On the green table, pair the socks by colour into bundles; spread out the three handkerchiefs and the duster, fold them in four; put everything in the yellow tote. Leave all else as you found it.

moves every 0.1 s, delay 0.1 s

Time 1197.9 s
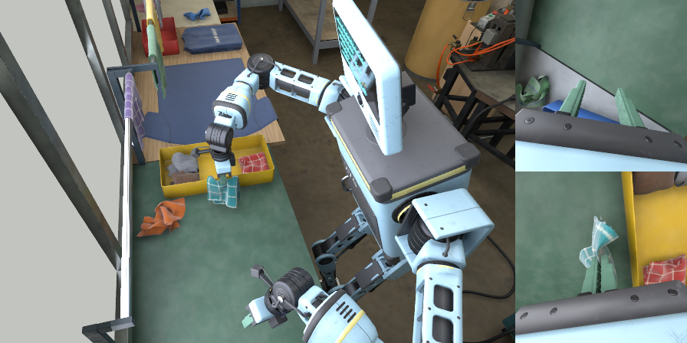C549 R475742449500600497476503597003e507672519 L503736326462593499582534545048e583681277

R496509524499500500500
R495508524
R495507524499500500500
R495507524
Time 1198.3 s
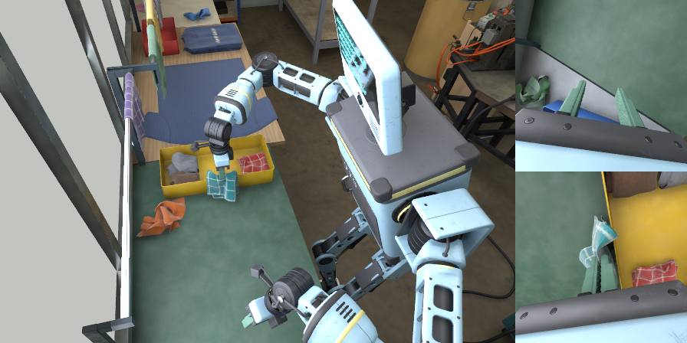C549 R473746459501600495476505597003e511674526 L503736326462593499582534545048e583681277

R495508524499500500500e510501513
R495508523499500500500
R495508523499500500500
R495510522
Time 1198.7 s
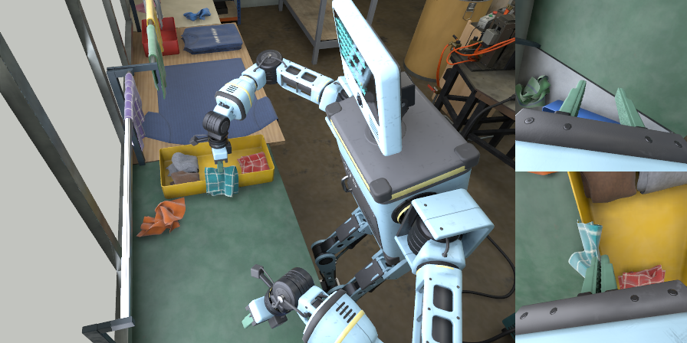C549 R470749469501600493476507597004e516676532 L503736326462593499582534545048e583681277

R496513521
R496515519
R495517519
R496518519
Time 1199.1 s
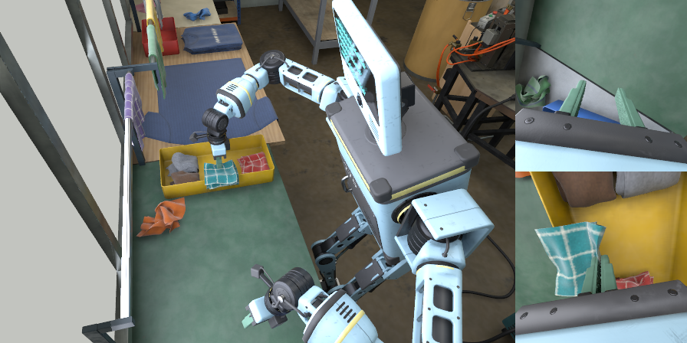C549 R468754478501600492476508597003e519678536 L503736326462593499582534545048e583681277

R496517519
R496515520
R495514520502501500500e501501501
R495513520503500501500
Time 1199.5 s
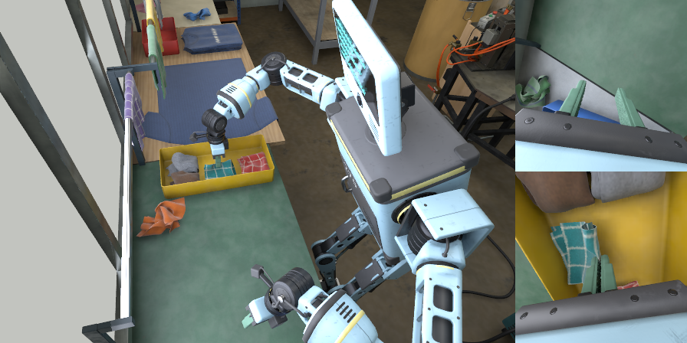C549 R466762487502600492476508597003e521681538 L503736326462593499582534545048e583681277

R494512520504500501500
R496511521504500501500
R496509518504500501500
R497507514
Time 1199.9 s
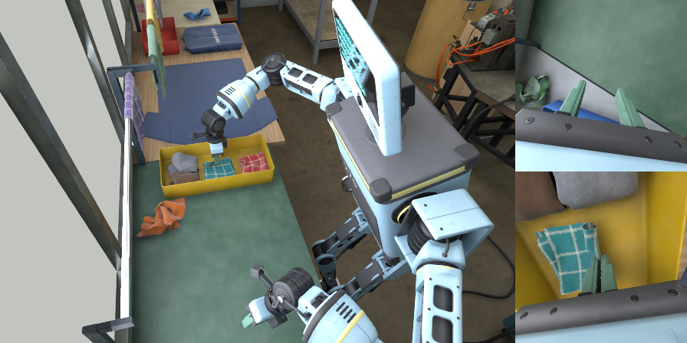C549 R464767495501600497476503597003e521682538 L503736326462593499582534545048e583681277

R498505510502500501500
R499502506
hold
hold
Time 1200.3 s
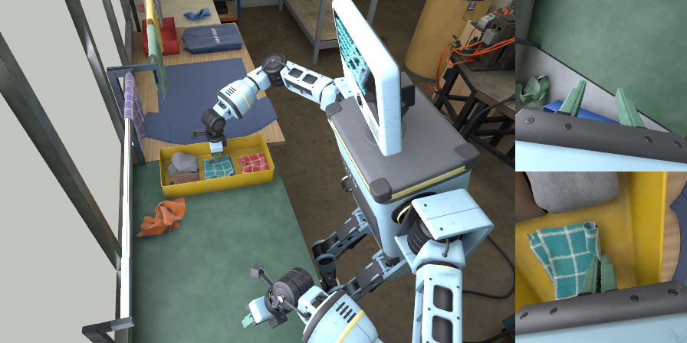C549 R463769500499600500476500597004e522683539 L503736326462593499582534545048e583681277

hold
R499501503500500500509
R499501505500500500529
R499500507
R498498507500500500508
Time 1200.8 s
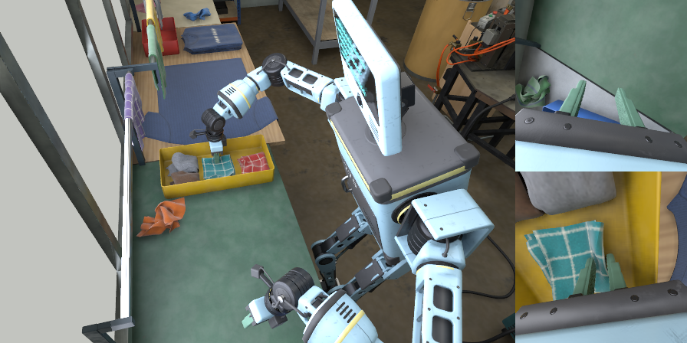C549 R463769501499600500476500597027e522683539 L503736326462593499582534545048e583681277

R498493506
R499486504
R500480503
R500477501500499500503
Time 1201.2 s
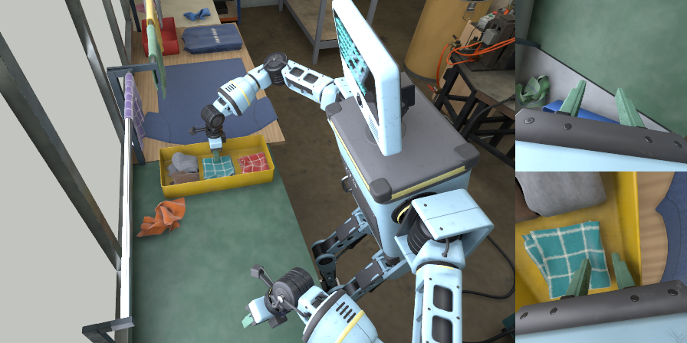C549 R462766504499600500476500597035e523682540 L503736326462593499582534545048e583681277

R500477499500496499500
R500480497500493499500e501491501
R500481495500492500500e500491500
R500481493500492500504 L500500500
